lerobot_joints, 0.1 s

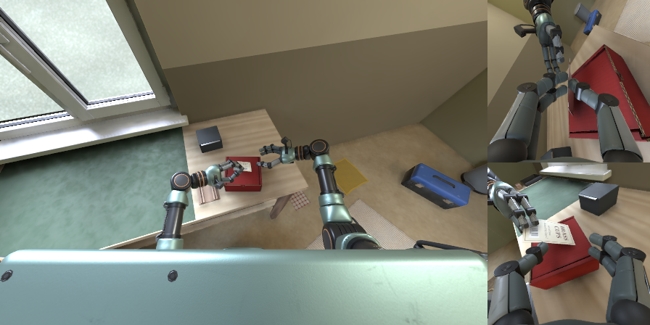R joints 14 8 80 73 -85 21, 535 -76 135, 14 90 -41, 94 -25 -22, 62, tips 0 -40 146, 12 39 146, -12 39 147. L joints -9 -3 103 67 -68 -54, 470 24 141, 41 -86 -29, -48 6 -87, 0, tips 0 8 145, 12 -9 146, -12 -8 146. Torso joints 749. Base. Head 0 57. Camera 130 7 737, 53 0 -85, 0 -100 0
{"right_j1.pos": 14.5, "right_j2.pos": 7.5, "right_j3.pos": 79.9, "right_j4.pos": 72.8, "right_j5.pos": -84.6, "right_j6.pos": 21.1, "right_grip.pos": 49, "right_thumb_x.pos": 0.0, "right_thumb_y.pos": -40.1, "right_thumb_z.pos": 145.6, "right_index_x.pos": 11.5, "right_index_y.pos": 38.7, "right_index_z.pos": 146.4, "right_middle_x.pos": -11.5, "right_middle_y.pos": 38.7, "right_middle_z.pos": 146.5, "left_j1.pos": -9.0, "left_j2.pos": -3.3, "left_j3.pos": 103.3, "left_j4.pos": 66.7, "left_j5.pos": -67.5, "left_j6.pos": -54.2, "left_grip.pos": 0, "left_thumb_x.pos": 0.0, "left_thumb_y.pos": 7.6, "left_thumb_z.pos": 145.4, "left_index_x.pos": 11.5, "left_index_y.pos": -9.0, "left_index_z.pos": 146.4, "left_middle_x.pos": -11.5, "left_middle_y.pos": -8.1, "left_middle_z.pos": 146.2, "t1.pos": 749.0, "forward.pos": 0.0, "left.pos": 0.0, "turn_left.pos": 0.0, "pan.pos": 0.0, "tilt.pos": 57.4}

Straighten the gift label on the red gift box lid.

{"right_j1.pos": 14.5, "right_j2.pos": 7.5, "right_j3.pos": 79.9, "right_j4.pos": 72.8, "right_j5.pos": -84.6, "right_j6.pos": 21.1, "right_grip.pos": 49, "right_thumb_x.pos": 0.0, "right_thumb_y.pos": -39.5, "right_thumb_z.pos": 145.5, "right_index_x.pos": 11.5, "right_index_y.pos": 39.1, "right_index_z.pos": 146.4, "right_middle_x.pos": -11.5, "right_middle_y.pos": 39.1, "right_middle_z.pos": 146.5, "left_j1.pos": -9.0, "left_j2.pos": -3.3, "left_j3.pos": 103.2, "left_j4.pos": 66.8, "left_j5.pos": -67.5, "left_j6.pos": -54.3, "left_grip.pos": 0, "left_thumb_x.pos": 0.0, "left_thumb_y.pos": 6.5, "left_thumb_z.pos": 145.0, "left_index_x.pos": 11.5, "left_index_y.pos": -8.2, "left_index_z.pos": 146.1, "left_middle_x.pos": -11.5, "left_middle_y.pos": -8.0, "left_middle_z.pos": 146.7, "t1.pos": 749.0, "forward.pos": 0.0, "left.pos": 0.0, "turn_left.pos": 0.0, "pan.pos": 0.0, "tilt.pos": 57.4}
